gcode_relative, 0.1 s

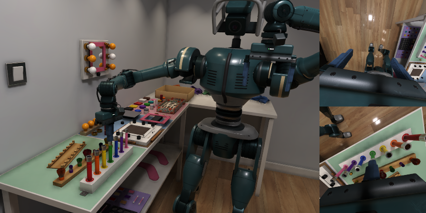R 449 -375 146, 2 6 -100, 100 -7 1, 0. L 378 174 439, 0 0 -100, 0 -100 0, 110. Base. Camera 1166 226 556, -85 -45 -27, -48 88 5

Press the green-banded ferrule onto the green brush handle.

T1 G91 G1 X0.3 Y-0.2 Z-0.8 A0.0 B0.0 C0.0 S0.1
